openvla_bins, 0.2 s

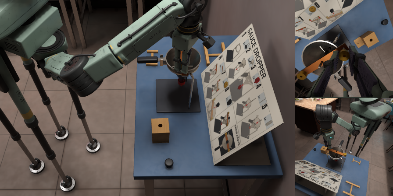R 117 -110 993, 2 61 79, -55 67 -50, 23. Base. Camera 1859, -3 -61 -79

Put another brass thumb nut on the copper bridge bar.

131 131 129 128 128 128 36 128 128 128
